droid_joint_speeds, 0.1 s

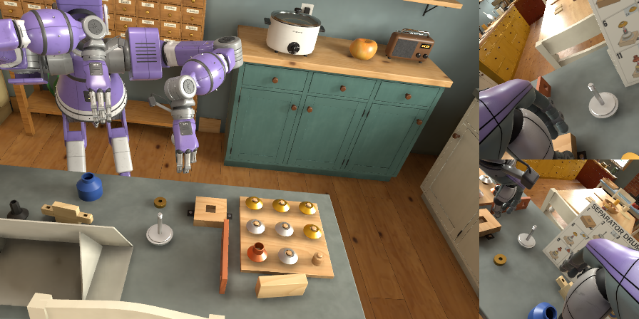R joints 152 17 -81 128 -90 100 -69, 354 36 265, 0 0 -100, 100 0 0, 96, tips 15 -12 123, 21 106 124, 4 106 125, -13 107 122. L joints -29 120 66 115 73 -65 60, 543 225 175, -1 0 -100, -100 0 1, 23, tips 15 -28 124, 23 -66 125, 6 -66 125, -10 -40 65. Torso joints 362. Base. Camera 1355 16 888, -70 34 -62, 33 93 14

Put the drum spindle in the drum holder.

[0.00, 0.00, 0.00, 0.00, 0.00, 0.00, 0.00, 0.00, 0.000, 0.000, 0.000, 0.000, 0.000, 0.000, 0.000, 0.000, 0.000, 0.000, 0.000, 0.000, -0.27, 0.74, -0.02, -0.75, 0.04, 0.26, 0.08, 0.72, -0.006, 0.023, 0.004, 0.000, -0.020, -0.001, 0.000, -0.019, 0.004, 0.000, 0.000, 0.000, 0.000, 0.000, 0.000, 0.00]
